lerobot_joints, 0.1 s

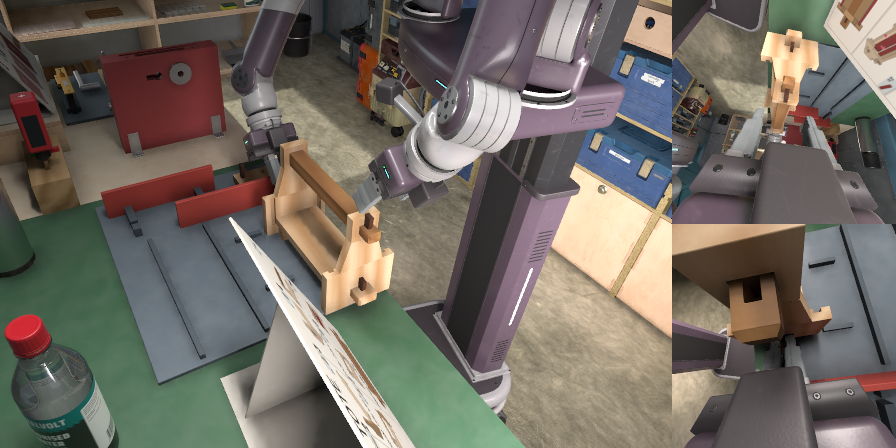R joints -8 41 69 44 59 48 -145, 418 8 71, -14 63 -76, 97 23 1, 9. L joints 42 16 36 100 39 54 29, 348 296 250, 13 -57 -81, 98 22 1, 56. Torso joints 871. Camera 594 810 656, -26 -73 -63, -95 30 4
{"right_j1.pos": -8.2, "right_j2.pos": 40.6, "right_j3.pos": 68.7, "right_j4.pos": 44.4, "right_j5.pos": 59.4, "right_j6.pos": 48.5, "right_j7.pos": -145.0, "right_grip.pos": 9, "left_j1.pos": 42.3, "left_j2.pos": 16.5, "left_j3.pos": 36.2, "left_j4.pos": 99.7, "left_j5.pos": 39.2, "left_j6.pos": 54.2, "left_j7.pos": 29.0, "left_grip.pos": 60, "t1.pos": 870.7}

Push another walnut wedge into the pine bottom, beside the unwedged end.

{"right_j1.pos": -8.6, "right_j2.pos": 40.5, "right_j3.pos": 68.8, "right_j4.pos": 44.4, "right_j5.pos": 59.4, "right_j6.pos": 47.7, "right_j7.pos": -144.8, "right_grip.pos": 16, "left_j1.pos": 42.3, "left_j2.pos": 16.3, "left_j3.pos": 36.2, "left_j4.pos": 99.8, "left_j5.pos": 39.2, "left_j6.pos": 54.3, "left_j7.pos": 29.0, "left_grip.pos": 60, "t1.pos": 870.9}
